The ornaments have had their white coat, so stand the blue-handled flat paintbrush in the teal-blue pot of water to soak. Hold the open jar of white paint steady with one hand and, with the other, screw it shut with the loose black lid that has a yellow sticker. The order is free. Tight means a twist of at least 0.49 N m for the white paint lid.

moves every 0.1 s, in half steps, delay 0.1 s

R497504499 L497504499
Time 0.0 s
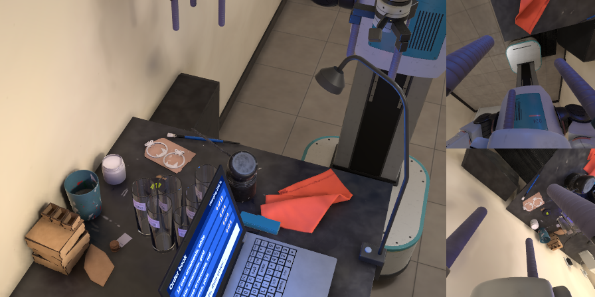C546 R485716568500600500594500466116e575630579 L589706513500600500406500534116e682647511

R496504498 L496504498
R496506498e531494498 Le533498492
Re529484494 Le532490490
Re528478492 Le534486487
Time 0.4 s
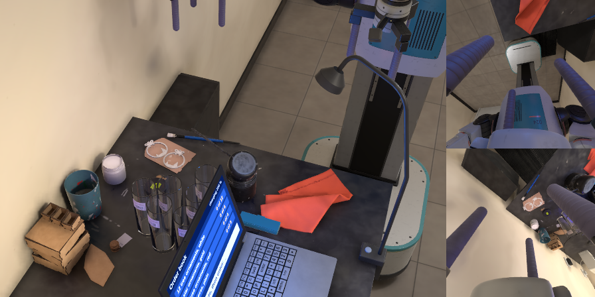C546 R485716568500600500594500466116e575629578 L589706513500600500406500534116e682647510

Re528474492 Le533484485
Re528470492 Le532482483
Re525468492 Le532480483
R496504498e527470491 Le533482485
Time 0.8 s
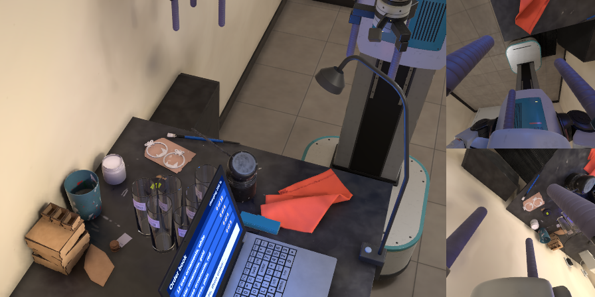C546 R485716568500600500594500466116e573623577 L589706513500600500406500534116e682642508

Re528476492 Le534486487
R496502498e530482496 L497502499e533488489
Re534488498 L497500499e533494492
Le534500494
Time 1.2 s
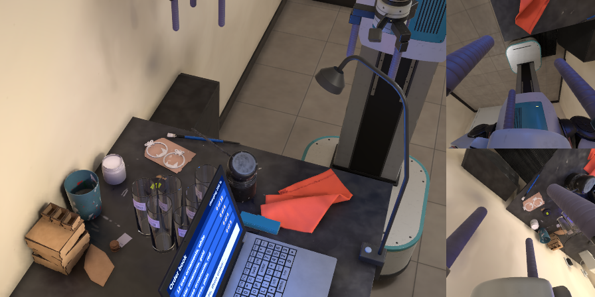C546 R485716568500600500594500466116e571617575 L589707513500600500406500534116e682638506

L496502498
hold
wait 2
R489512490500500500484 L488512503503498505493
R480524482500498500464 L475524508506498510484
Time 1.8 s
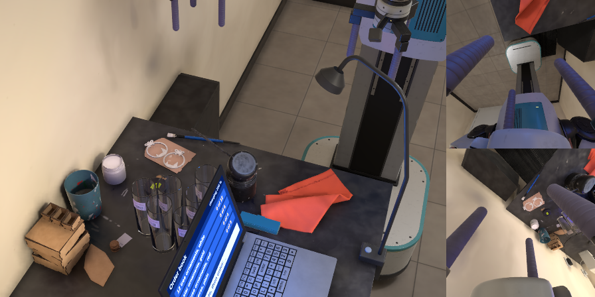C546 R485716568500600500594500466116e571616575 L589707513500600500406500534116e682637505

R464542468501498502500 L459542513510496520500
R452558454501498502500 L445558521513494530500
R446568444501496502500e474528457 L435568525516494535500
R441572440500496504500e473534451 L429572526516494539500
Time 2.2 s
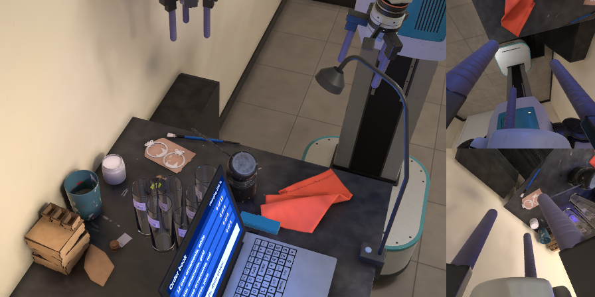C546 R479724562499600501594501467080e562619570 L581715516485599506406484530100e683646499

R439576436500496504500e471536452 L425572526517492544500
R440576438500496504500e470540453 L425572526515492545500
R440576438500496504500 L425574526512492544500
R440576438500496504500 L427572525512490544500
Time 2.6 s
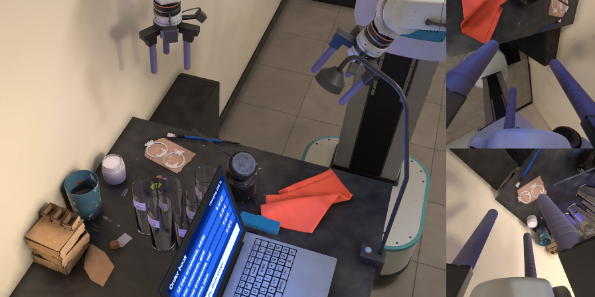C546 R466740549497600502595504470080e548629559 L566731523456588516415453522100e684663489

R443568443500498504500 L435562520510492540500
R451558450500498504500 L445554517507494535500
R457552456e496536470 L449548516508494533500e517560485
R463546462499498503500 L457542514505494527500
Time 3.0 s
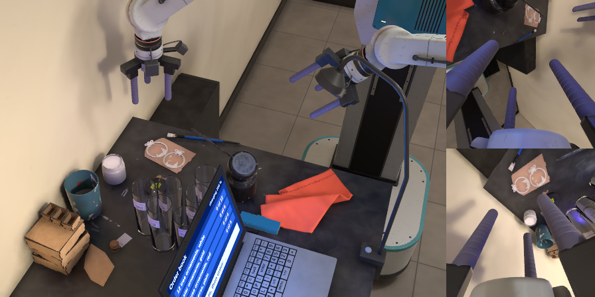C546 R454754537494600503596506472080e535642552 L552744528431570519431429513100e682679483

R467540468499498503500 L463538513503496524500
R468538470499498503500 L465534512503496521500
R470538469 L466534509503496521500
R468538470499498503500 L466534509503496521500
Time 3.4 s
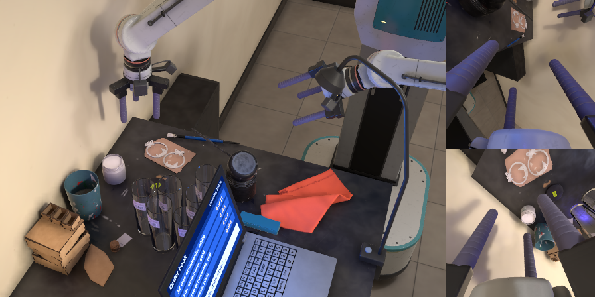C546 R447763530493600503596508473080e529651548 L544752531419555518445417508100e679696481

R468538470 L466534509503494521500e527614510
R469538472500498500500 L466534509502494522500e525606515
R469538472500498500500 L466534509502496522500e525602522
R469536472499498503500 L466534509502496522500e525604530
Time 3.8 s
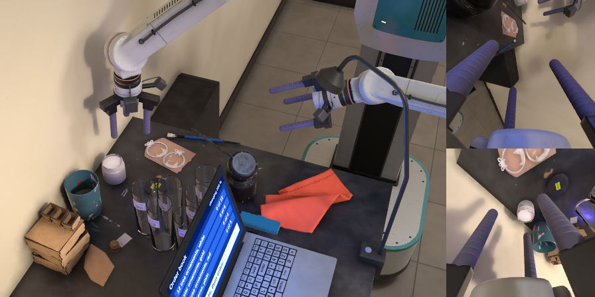C546 R441771524492600504596509474080e523660546 L537759533410541517459409504100e678719483

R472534473 L465536512502494522500e523608538
R473534474 L465536512501494525500e522612548
R471534475500498500500 L464536510501494525500e522610557
R477528481 L467534511502494522500e524604563
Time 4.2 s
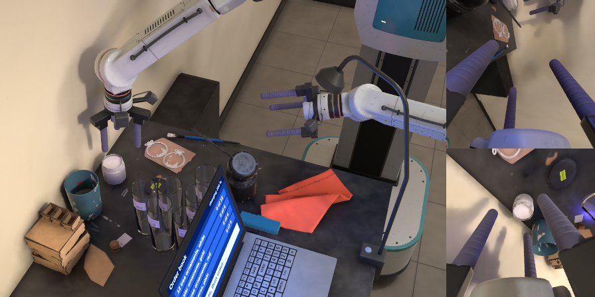C546 R435778518491600504596510475080e518670545 L529766536404525514475403502100e677742491

R485520486 L470532509501494521500
R487516487 L473530509501496521500
R489512490 L473528509501496518500e519584579
R492510495 L476526507500496516500e516570574
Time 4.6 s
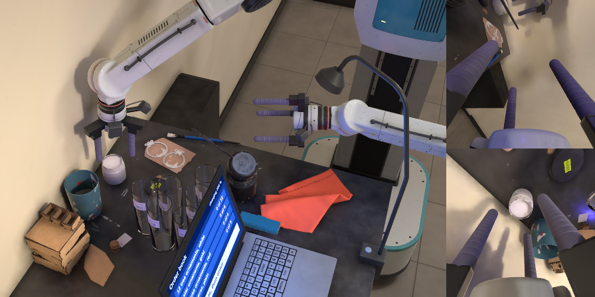C546 R431782515491600504597510476080e514676545 L523773538401509511491400500100e677764507

L483520506500496512500e516554562
Le521530534
hold
hold
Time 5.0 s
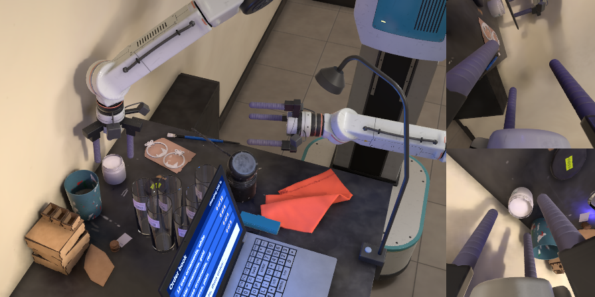C546 R430782515491600503597510476080e514677545 L519776540400500508500400500100e677775519

hold
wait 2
R495508496 L495504499
R494510494 L493506497
hold
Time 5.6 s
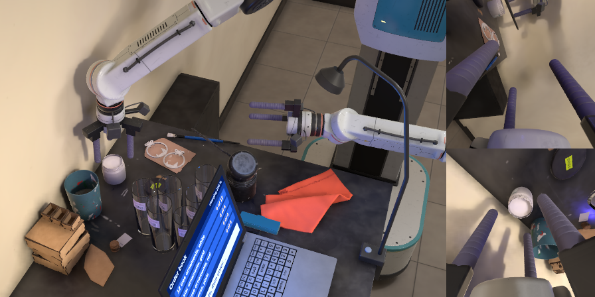C546 R430783514491600503597510476080e514677545 L519776540400500508500400500100e677775519

hold
L497504499
hold
R496508498
R496514498
R495522499
